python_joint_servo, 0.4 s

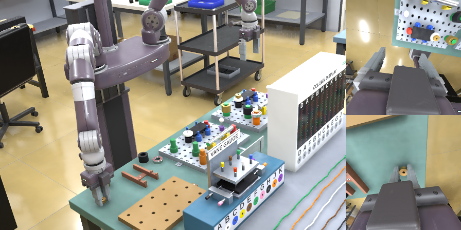R joints 40 65 22 57 1 35 -40, 436 -503 16, 0 1 -100, 0 -100 -1, 22. L joints 34 29 17 95 0 40 -34, 403 422 216, 0 0 -100, 0 -100 0, 94. Torso joints 829. Base. Camera 1440 -1141 892, -63 63 -46, 74 67 -10
right.servo_j([0.701, 1.137, 0.392, 0.995, 0.011, 0.619, -0.707])
right.gripper.move(0.022)
left.servo_j([0.600, 0.507, 0.295, 1.651, 0.001, 0.689, -0.601])
left.gripper.move(0.094)
torso.move(0.829)
base.move(0.000, 0.000, 0.000)

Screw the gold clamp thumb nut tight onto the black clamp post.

right.servo_j([0.659, 0.941, 0.445, 1.153, 0.011, 0.603, -0.665])
right.gripper.move(0.018)
left.servo_j([0.601, 0.507, 0.295, 1.651, 0.001, 0.689, -0.602])
